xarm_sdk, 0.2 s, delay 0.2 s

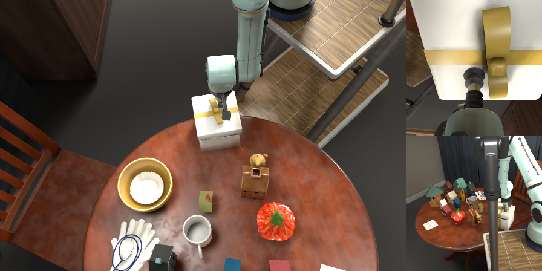R 649 40 141, 0 0 -100, 94 -34 0, 0. Camera 1031 475 1264, -22 -32 -92, -74 67 -6
arm.set_servo_cartesian([649.2, 40.3, 141.0, 179.8, 0.0, 70.3])
arm.set_gripper_position(0)

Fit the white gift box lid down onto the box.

arm.set_servo_cartesian([651.6, 40.9, 124.3, 179.8, 0.0, 70.8])
